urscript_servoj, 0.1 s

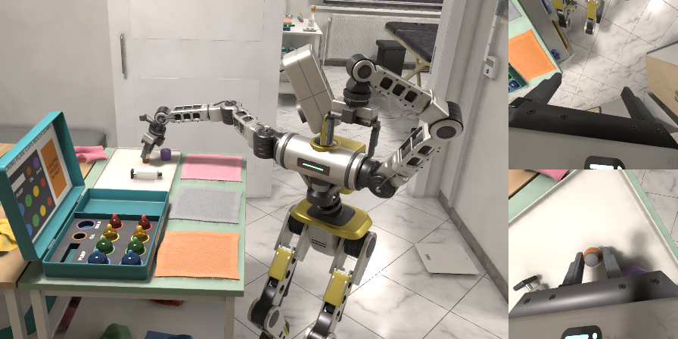R joints 84 123 -96 64 -89 57 17, 51 -825 45, 11 -41 -91, -97 -26 0, 34. L joints -13 147 61 86 -30 115 -130, 287 184 441, 0 0 -100, 0 100 0, 110. Torso joints 327. Base. Camera 1463 654 955, -76 -49 -43, -56 82 5
servoj([1.4624, 2.1522, -1.6802, 1.1136, -1.5563, 0.9955, 0.3034]) # right
rq_move(176) # right
servoj([-0.2201, 2.5604, 1.0704, 1.4940, -0.5186, 2.0101, -2.2759]) # left
rq_move(0) # left
set_torso([0.327])
set_base([0.000, 0.000, 0.0000])

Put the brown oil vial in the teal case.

rq_move(183) # right
set_base([0.000, 0.000, 0.0004])
